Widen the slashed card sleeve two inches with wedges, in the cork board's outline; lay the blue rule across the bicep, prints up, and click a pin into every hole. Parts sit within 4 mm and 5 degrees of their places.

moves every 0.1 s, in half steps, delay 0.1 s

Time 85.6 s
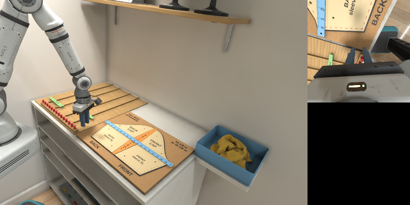C527 R423650468501600500472500404024e389508444

R442514508500486500500
R470512504
hold
R498502501501500502500
hold
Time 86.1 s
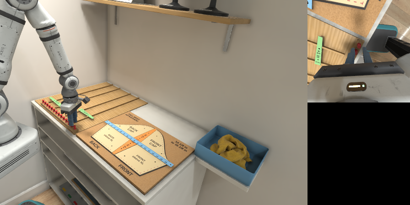C527 R410652470501600500481500402024e384507446

hold
hold
R503510497
R506520495
R509526495
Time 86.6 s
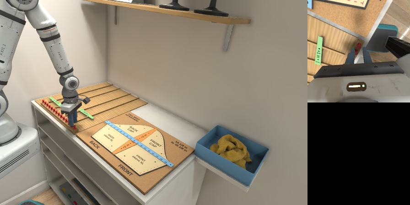C527 R410653470500600500481500402024e385508447

R507524497
R504516499
hold
R500500500
R499498498500500500476
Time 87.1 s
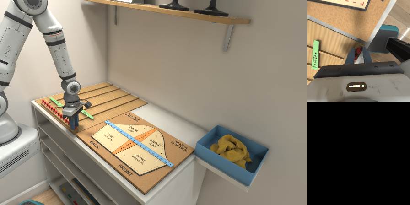C527 R412658470500600500481500402024e390511450

hold
R500500500
hold
hold
hold
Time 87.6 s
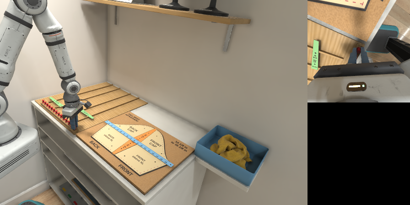C527 R412658470500600500481500402012e390511450

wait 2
R503474500
R509448505
R533440522
R561454540
R584476556498500501500
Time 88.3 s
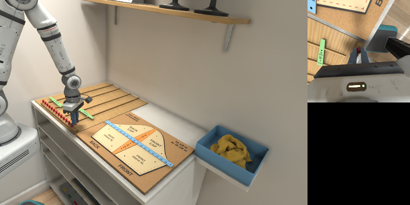C527 R414650471501600501481501402012e384507445

R590492561
R590500561
R590502561
R588504557
R581510552
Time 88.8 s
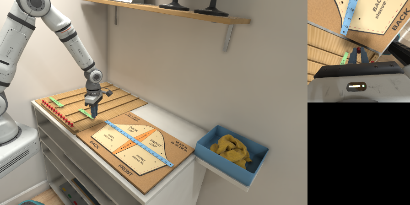C527 R436647486500600500481500402012e394513451

R560522539
R536532525
R513526510
hold
R500500500
